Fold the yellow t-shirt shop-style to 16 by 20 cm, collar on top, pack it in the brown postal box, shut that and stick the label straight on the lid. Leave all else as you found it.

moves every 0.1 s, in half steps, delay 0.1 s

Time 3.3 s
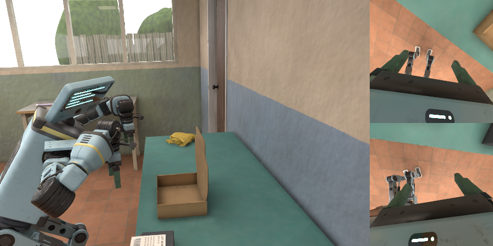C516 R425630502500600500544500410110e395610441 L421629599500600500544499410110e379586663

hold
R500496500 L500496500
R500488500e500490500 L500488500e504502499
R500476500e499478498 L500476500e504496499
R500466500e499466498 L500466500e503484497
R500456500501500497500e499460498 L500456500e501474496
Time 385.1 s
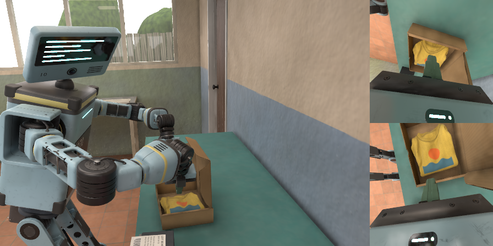C516 R489637490493591542599500517000e442581409 L478640556511591459597500526000e426592640

R497504499
hold
hold
R500494489500498500510 L496494512500502500510
R503486478498494501500 L493486524502506499500
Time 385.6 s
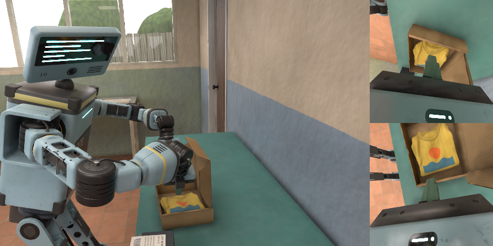C516 R488638490493591542599500517000e442581409 L478641556511591459597500526000e426593640

R508478468497488499500 L493476534504512499500
R514474461497484497509 L495470540504518499509
R525474464496478495500 L507470538506524498500
R536476470496470495509 L518472532508530497509
R540480475494468496500 L524472527508532497500
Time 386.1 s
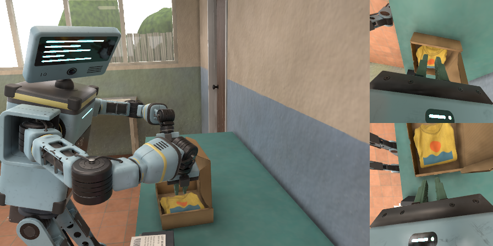C516 R492632481490592538596498530019e441579407 L477635565507592461599498512019e423588645

R543480477494468494508e526482527 L525472529508534497508
R544480480494470494500e528480532 L526472527508534497500
R546480486494470494509 L532474525508532497509
R552478497495468493500 L543474521507532495500
R555484506494468494509 L551482514508532497508
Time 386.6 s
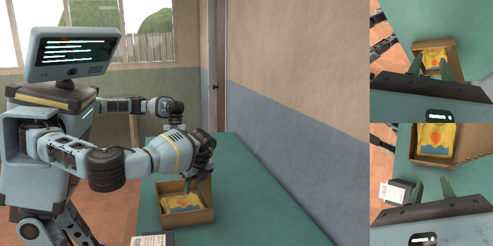C516 R505626475484594529581496559045e450574419 L486626573497594467597495478045e430582640

R559482511494468494500 L557482512508532497500
R558482514494470494506 L558480509508532497507
R548484523495474493500 L554482498507530495500
R536486536495478493500 L549486483507526495500
R517492547497486497500 L534492465505514496500
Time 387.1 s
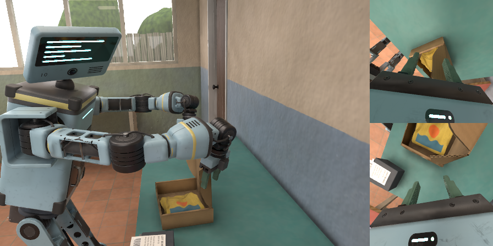C516 R520621480482596519561495579060e459570439 L501621574491596475586495450060e441576625

R501498551 L520498453
R494500542 L510500456
R492500530e502494506 L506500468500500500500
R495500517e498494501 L505500483
hold
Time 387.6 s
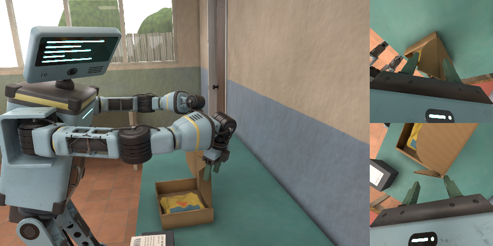C516 R520621490482597517557496582060e461569445 L505621564491597477584495446060e445575616

hold
hold
hold
hold
R498500501 L499500498
R495500504 L497500492
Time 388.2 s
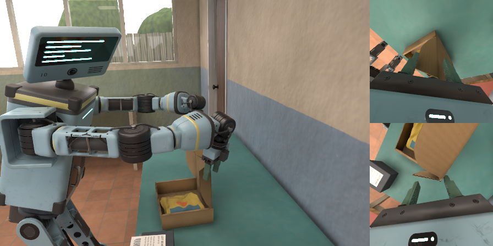C516 R520621491482597518557496582060e461570445 L505621564491597477584495446060e444575616

R492500507 L495500487500502500500
R489500510501500497500 L495500485
R488500513 L494500483
R488500515 L495500480
R491500516501500496500 L495502479501500496500
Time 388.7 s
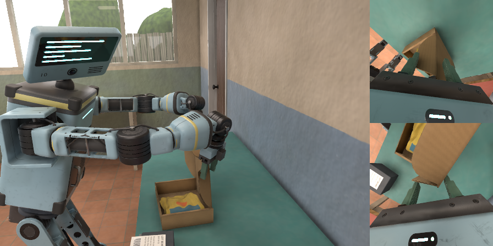C516 R517621493483597518557495582060e460570443 L504621560491597477584495446060e445575615

R488500515502500493500 L493502479501500491500
R485500512501500491500 L490502482501500491500
R485502512503500490500 L488502483501500491500
R485502512503500490500 L490502484503500490500
R484504510502502489500 L491504486502500489500
